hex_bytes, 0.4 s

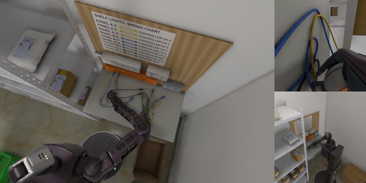R -181 1111 368, 19 70 68, -96 0 27, 6, tips 13 26 105, 13 52 106, 5 36 62, -9 33 56, -18 33 50. Base. Camera 1977, 1 94 33, 100 -1 0

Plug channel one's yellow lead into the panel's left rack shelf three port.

81E7FC81F800800800F277FE8287FF8077D7800800800800800800800800800800800800800
